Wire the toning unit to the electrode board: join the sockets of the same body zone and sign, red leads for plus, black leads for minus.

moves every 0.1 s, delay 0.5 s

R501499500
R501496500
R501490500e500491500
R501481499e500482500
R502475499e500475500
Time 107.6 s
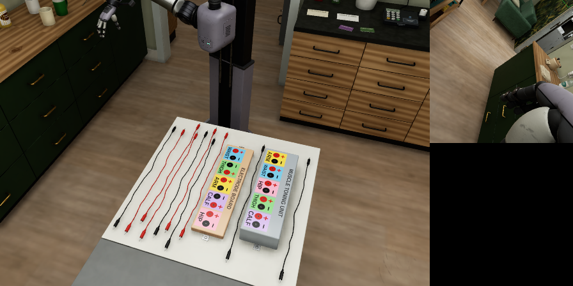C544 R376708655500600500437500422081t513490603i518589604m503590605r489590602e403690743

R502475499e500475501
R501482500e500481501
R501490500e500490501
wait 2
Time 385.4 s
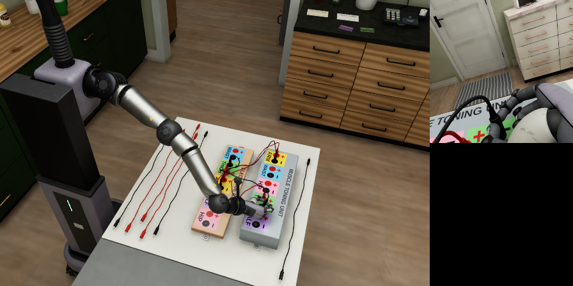C544 R545769454555545571574514434001t518529590i517548591m506538552r492536547e459716488

R494503501494500493500t500516490i502485489
R493503502493501491500t500518489i502483487
R493501502492501489500t501520488i504481486
R492499502491500489500t501522486i505479484
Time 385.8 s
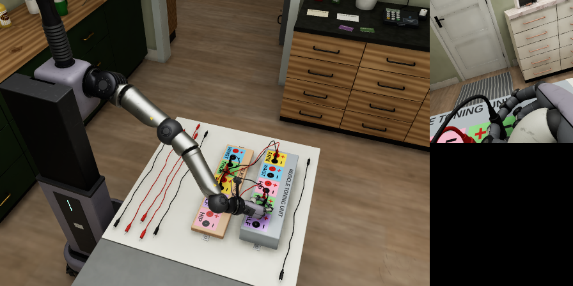C544 R545770455555544571574514434001t518529590i517548591m506538552r492536547e459715489

R493499502493500492500t501523484i505478482
hold
Rt502522484
hold
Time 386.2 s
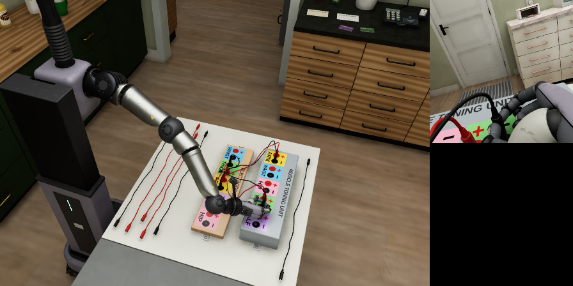C544 R544771455559544568574504433001t517530590i516548591m506538552r492536547e460715490

hold
R498502500497500498500
R497503500495500495500
R497504500494500493500
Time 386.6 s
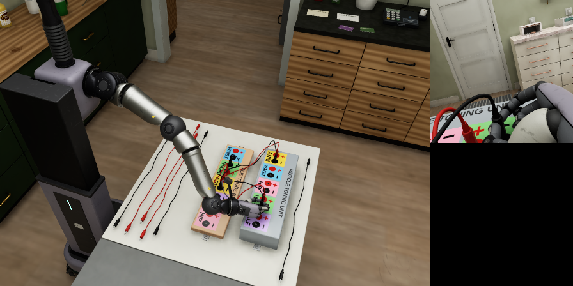C544 R542770455562544565574493433000t517530590i516548592m506538552r492536547e462713491

R497505500494501494500
R497505500496500495500
R497505500497500497500
R496506500
R497507500
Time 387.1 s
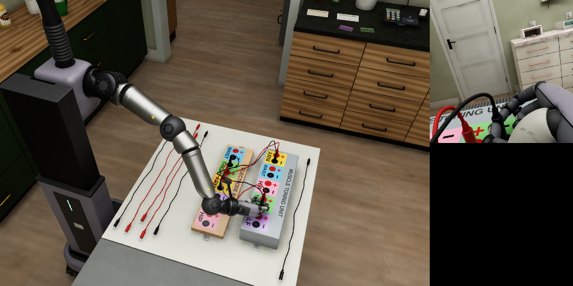C544 R542771455563544564574489434000t518530590i516548592m506538552r492536547e461714491

hold
hold
Rt498521485i505478481
hold
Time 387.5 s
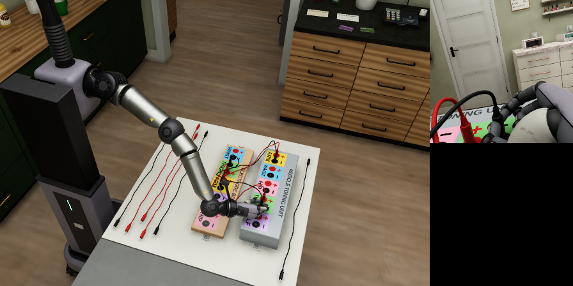C544 R542772455566542562573481435000t518531590i516548592m506538552r492536547e460717490

hold
R498500501
R499497501500500500500t499517489i504482486
R499496501t499506497i501493496
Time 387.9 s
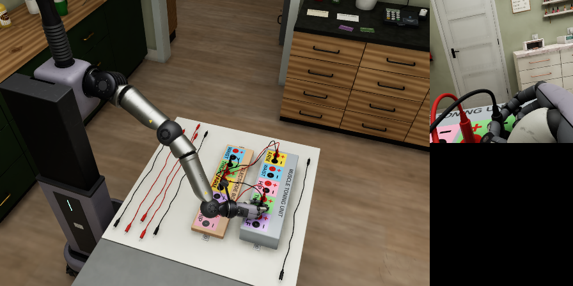C544 R542773455566542562573480435000t519531590i516548592m506538552r492536547e459718490

Rt500499500i500501500
Rt500498500i500502500
Rt501497500i500503500
Rt501497499i500503499
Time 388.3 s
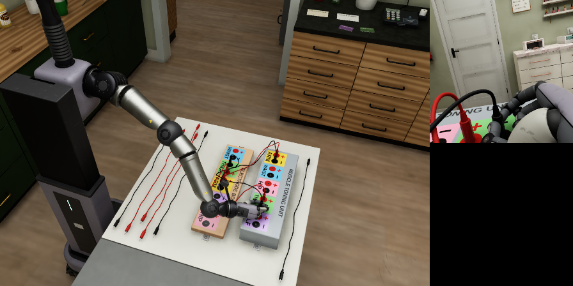C544 R542773455566543561573480435000t518531590i516548592m506538552r492536547e459718490

Rt498495500i499505500m500499504r500499504
Rt497497500m500499505r500498505
Rt497498501i500502500m500500505r500498506
Rm499500505r500499504
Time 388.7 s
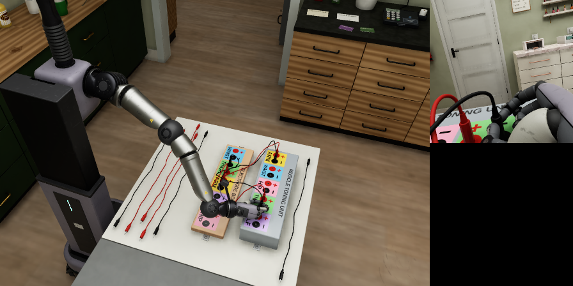C544 R542772455566543561573480435003t518528590i515550592m506538552r492536547e460717490

Rm499500505r500500503
R499496502504501501500t499500500r500500502
R499493502508502503500m500500502
R499490501511504504500
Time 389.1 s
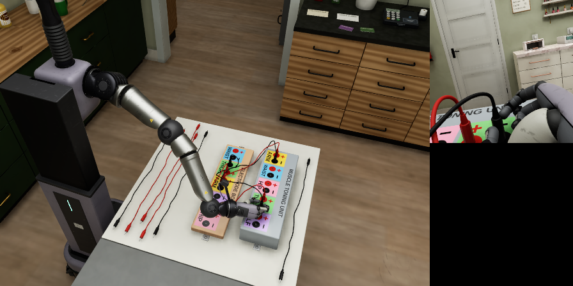C544 R542772455566543561573480435009t517524590i514555592m506537556r492535550e460717490

R499489501513504505500
R499489501513504505500
R499490501511503504500
R499492501507502502500
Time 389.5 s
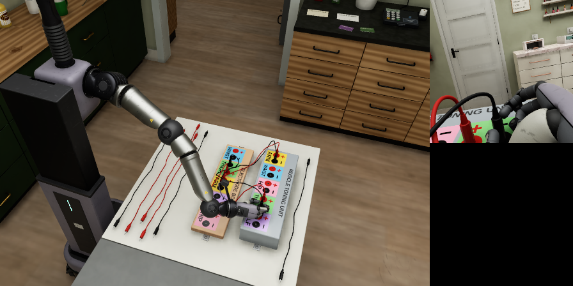C544 R542772455566542562573481435010t515524591i515555592m505537561r492534555e460717490

R499495501504501501500
hold
hold
R499499502
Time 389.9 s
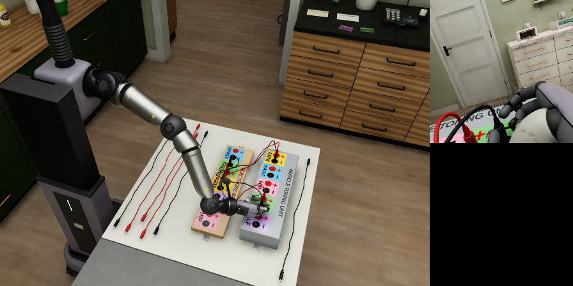C544 R542769455567537564571494430010t515524590i515555592m505537562r492534555e462712492

hold
hold
hold
R498497500
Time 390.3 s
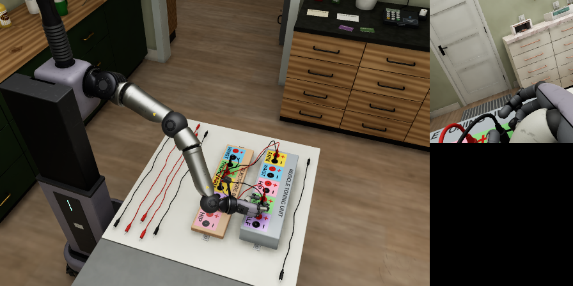C544 R542767455568534565570500428010t515524590i515555592m505537562r492534555e463711493

R494490497
R490480492
R486466489
R485454488
R487452490
R490457492
R494471496
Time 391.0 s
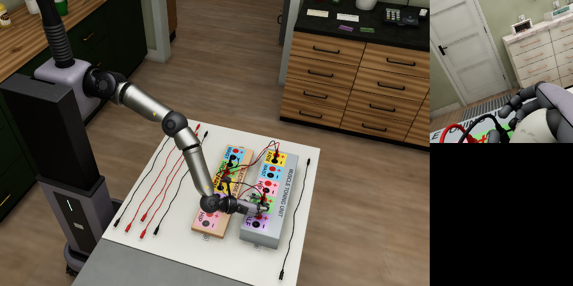C544 R542766455567534566570500428010t515524590i515555592m505537562r492534555e464710493

R496484499
R498493500
hold
hold
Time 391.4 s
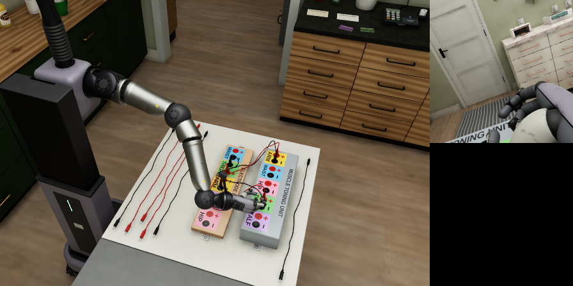C544 R537754450567534565570500428010t515524590i515555592m505537562r492534555e467702496

hold
hold
hold
R499500501
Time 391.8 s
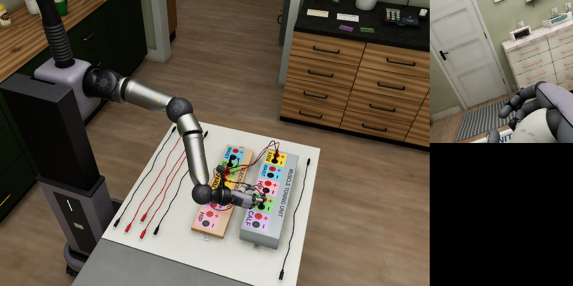C544 R536747449567534565570500428010t515524590i515555592m505537562r492534555e468699498

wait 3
B501501500
B506507500
B516518500
B525529500
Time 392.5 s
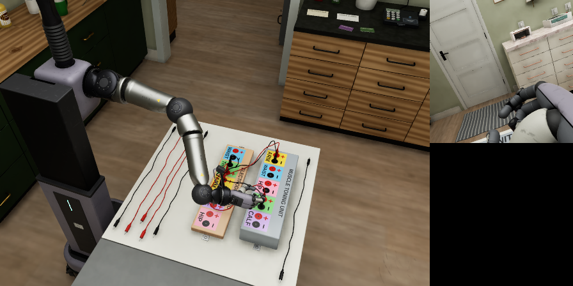C544 R536747449568534565570500428010t515524590i515555592m505537562r492534555e468699498

B529533500
B525528500
B515516499
R503504495
hold
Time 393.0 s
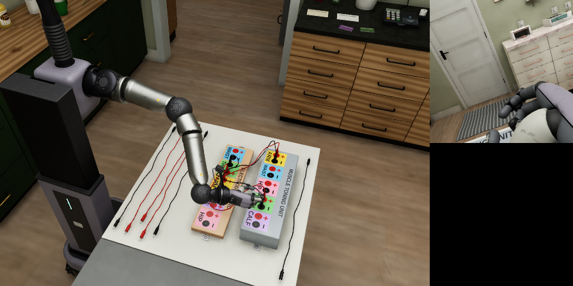C544 R534748452567534566570500428010t515524590i515555592m505537562r492534555e466699502

hold
hold
hold
hold
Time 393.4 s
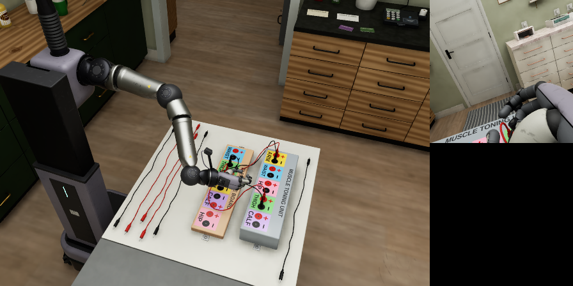C544 R526746468568534565570499428010t515524590i515555592m505537562r492534555e458699515

hold
hold
hold
hold
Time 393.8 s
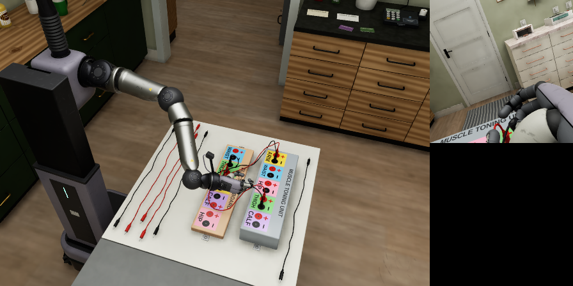C544 R527748465568534565570500428010t515524590i515555592m505537562r492534555e459699515

R494500512499499500500
R489502524498499501500
R483505540496497503500
R477506553494496504500
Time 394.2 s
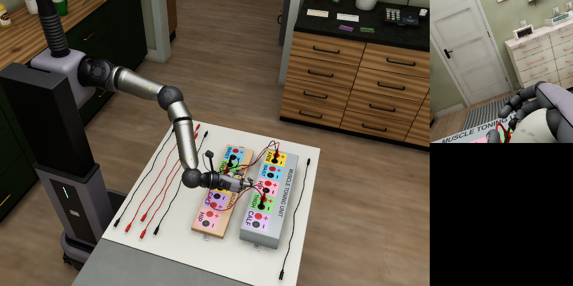C544 R527747466568534565570500428010t515524590i515555592m505537562r492534555e459699515

R474507561493494505500
R472507564492494505500
R471508564491493506500
R471508564490492507500
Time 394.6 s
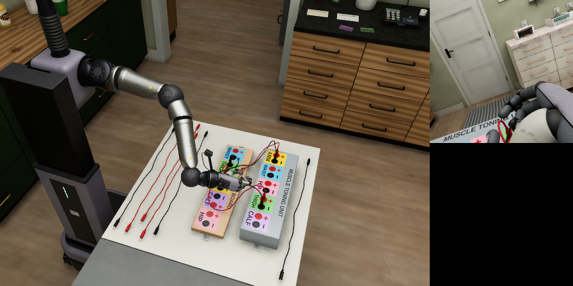C544 R526748468567535565570499428010t515524590i515555592m505537562r492534555e460697517

R471509564489491508500
R472509564488491508500
R472511563488491508500
R472513562488491508500e494477531
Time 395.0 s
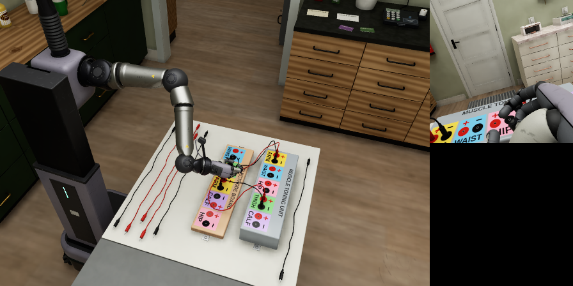C544 R518750486563542565573498432010t515524590i515555592m505537562r492534555e463687528

R472515562488491508500
R472517561488491508500
R472519561488491508500
R473520560488491508500
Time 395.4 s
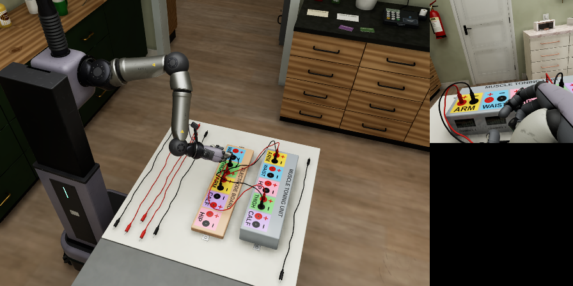C544 R509754506553555565579496438010t515524590i515555592m505537562r492534555e463678540

R473521560489491508500
R473521560489492508500
R473522560490492507500
R472522560490493507500
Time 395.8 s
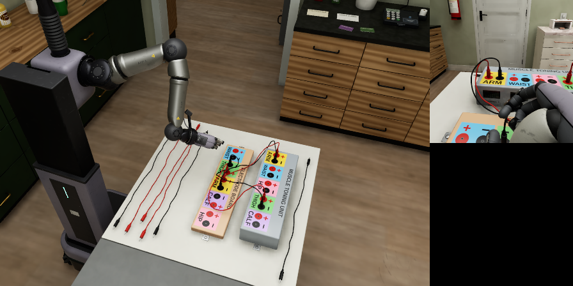C544 R500759526542567561584495447010t515524590i515555592m505537562r492534555e461671550

R472522559491493506500
R473523558492494506500
R476526552493495505500
R480529543494496504500
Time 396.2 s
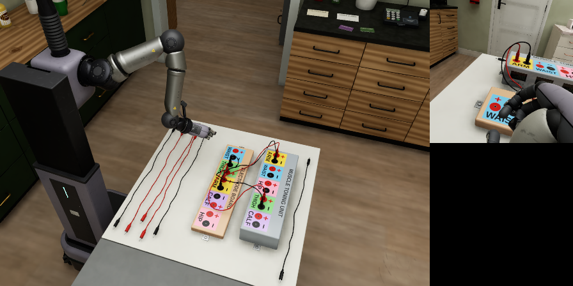C544 R491767545530578555589496455010t515524590i515555592m505537562r492534555e458668560

R486528528
R492525515
R496517506
hold
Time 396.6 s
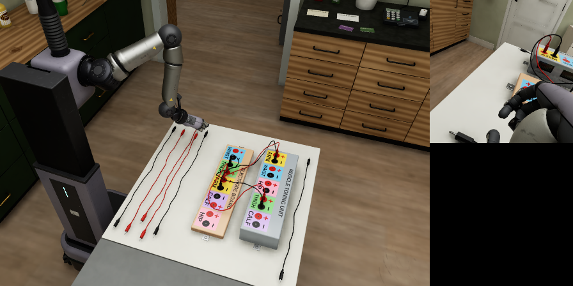C544 R482774564521585548593498463010t515524590i515555592m505537562r492534555e455668569

hold
hold
hold
hold
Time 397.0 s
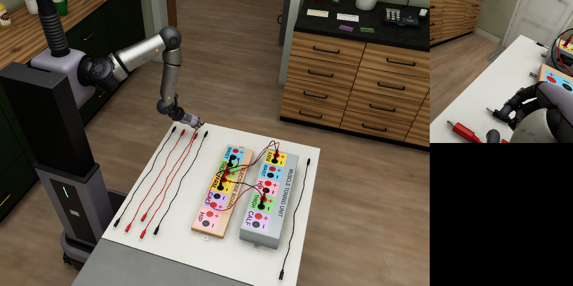C544 R477784575516588544594500466010t515524590i515555592m505537562r492534555e455675576

hold
R500499499
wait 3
R501505507e498505506
R504511514
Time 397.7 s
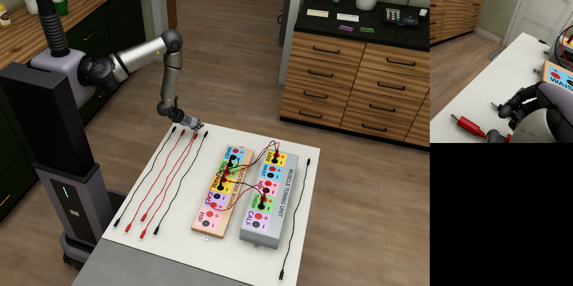C544 R476786576516588544594500466010t515524590i515555592m505537562r492534555e456677576

R505516518
R505517517
R503516512
R501513507
R500511503
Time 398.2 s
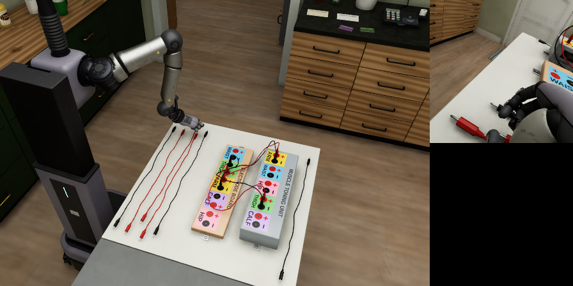C544 R477786576516588544594500466010t515524590i515555592m505537562r492534555e456677576

R500508502
hold
R499502500
hold
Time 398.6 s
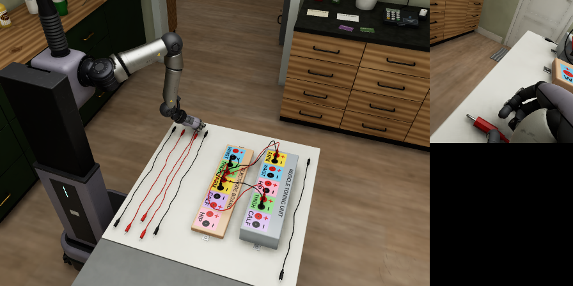C544 R478792581516588544594500466010t515524590i515555592m505537562r492534555e455682579

hold
hold
Rt500505500i500495500
hold
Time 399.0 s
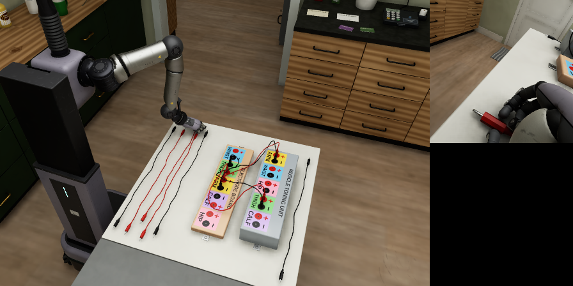C544 R479795582516588544594500466010t515524590i515555592m505537562r492534555e455685580

Ri500495500
Ri501495500
Ri501497500
Rt500504497i501493496m500500499r500500499
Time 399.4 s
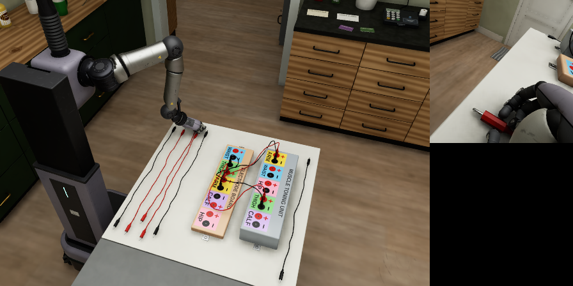C544 R479795582516588544594500466010t515524590i515555592m505537562r492534555e455686580

Rt502513491i503486490m500500497r500500498
Rt503521486i504481485r500500497
Rt503520487i504482487m500500497
Rt503518490i504483490m500500497r500500498
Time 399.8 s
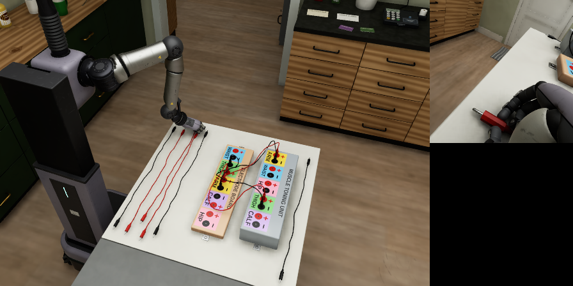C544 R479795582516588544594500466003t515528591i515550592m505537562r492534555e455686580

Rt502513493i503486493r500500498
Rt501510494i502489494m500500497r500500498
Rt501511494r500500498
Rm500500498r500500498
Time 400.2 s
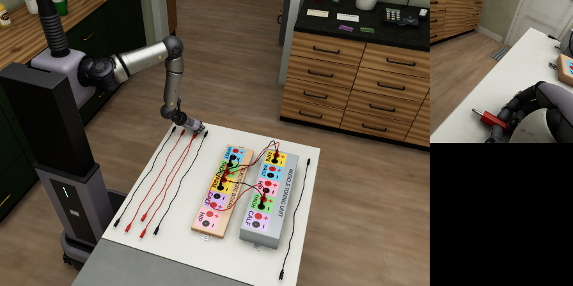C544 R479795582516588544594500466001t515529589i516548591m505537560r492534553e455686580

Rm500500498r500501498
hold
hold
Rm500501499r500501499
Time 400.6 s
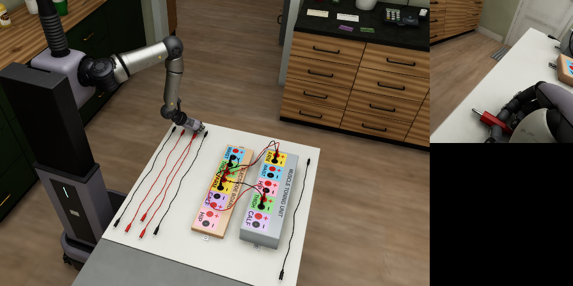C544 R479795582516588544594500466000t515529590i516547592m505537556r492534551e455686580

R499497500
R499490500
R499481498
R501469493498499500500
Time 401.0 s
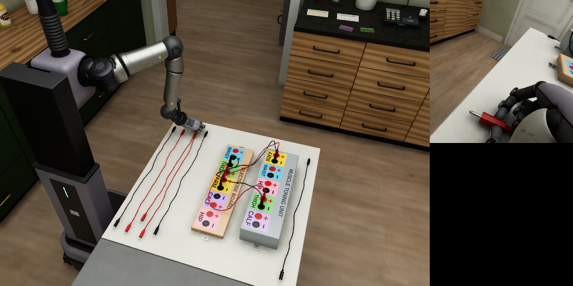C544 R479795582516588544594500466001t514529590i518547592m505537554r492535548e455686580

R503462487494499501500
R507462477488498502500t503512494r500501499
R510466469483497503500
R513470465479496503500
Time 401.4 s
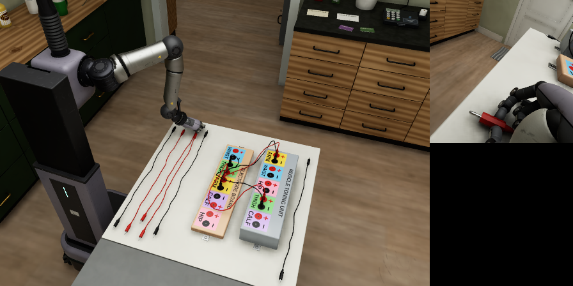C544 R479794582516588544594500466001t514529590i518547592m505538553r492536548e455685579

R514473466477495503500t503513493i500488492
R515475469475495503500t503516491i500486490
R515476472475495504500t504518489i502484488
R515477474475496504500t504520487i504482487
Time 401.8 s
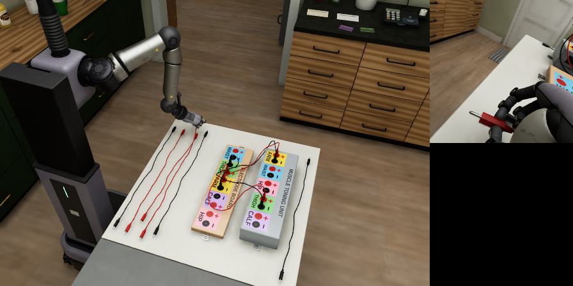C544 R480784578514591539595499467001t514529590i518547592m505538553r492536547e453673579

R516477476475496504500t503521485i504481485
R517478477475495504500t503523483i505479483
R518479478475495504500t502521486i505481485
R519481479475495503500t502518488i504482487
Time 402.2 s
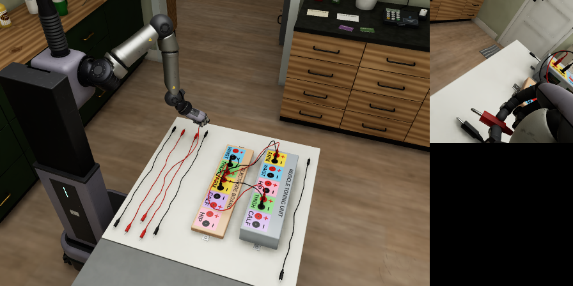C544 R484775567510598517596495473001t515529590i516547592m505538553r492537547e446664582

R520483479475495503500t502516490i504484489
R523486480476495503500t501518488i504482487
R525488481476495504500t502521486i505480485
R528490482476495504500t502523484i505479483
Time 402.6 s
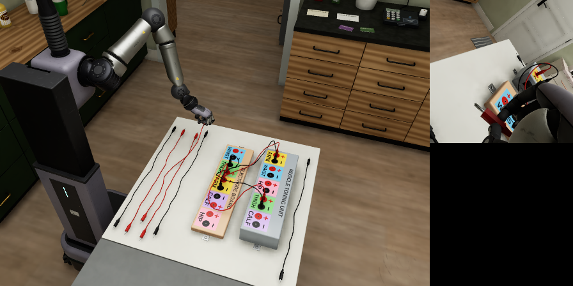C544 R489768557505599489598493480000t517530590i515547591m505538553r492537547e438662590

R530493483475495504500
R533496484475495504500t502522484
R535501485475495503500
R536508485476495503500
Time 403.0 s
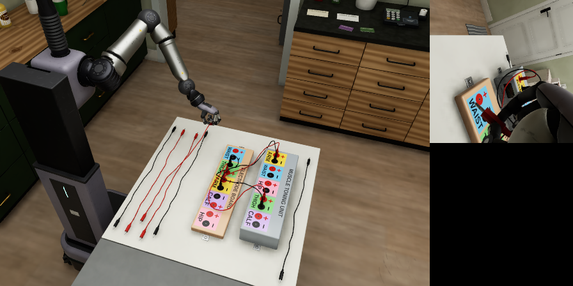C544 R496763550502593463599493488000t517530590i515547591m505538553r492537547e433668598

R535515485477495503500
R530523488480496503500
R523528491484496502500t501519488i504481486m500500499
R514529494489498501500t500514491i503485490m500501498r500501499
